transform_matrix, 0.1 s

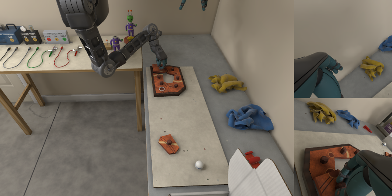R 387 -26 64, -5 2 -100, 66 -75 -4, 11, tips 16 32 124, 24 56 125, 7 59 126, -10 43 56. L 532 3 411, 0 0 -100, -100 0 0, 96, tips 15 12 123, 21 -106 124, 4 -106 125, -13 -107 122. Base. Camera 362 -1014 762, -4 71 -71, 100 6 0
right matrix: 0.751 0.658 -0.045 0.387 0.660 -0.751 0.019 -0.026 -0.022 -0.044 -0.999 0.064; gripper: 0.011; thumb: 0.016 0.032 0.124; index: 0.024 0.056 0.125; middle: 0.007 0.059 0.126; ring: -0.010 0.043 0.056
left matrix: 0.001 -1.000 -0.001 0.532 -1.000 -0.001 0.000 0.003 0.000 0.001 -1.000 0.411; gripper: 0.096; thumb: 0.015 0.012 0.123; index: 0.021 -0.106 0.124; middle: 0.004 -0.106 0.125; ring: -0.013 -0.107 0.122
base: 0.000 0.000 0.000

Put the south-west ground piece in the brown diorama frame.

right matrix: 0.750 0.654 -0.093 0.389 0.661 -0.746 0.085 -0.028 -0.013 -0.125 -0.992 0.063; gripper: 0.000; thumb: 0.016 0.046 0.120; index: 0.023 0.050 0.123; middle: 0.006 0.049 0.121; ring: -0.010 0.042 0.056
left matrix: 0.001 -1.000 -0.001 0.532 -1.000 -0.001 0.000 0.003 0.000 0.001 -1.000 0.412
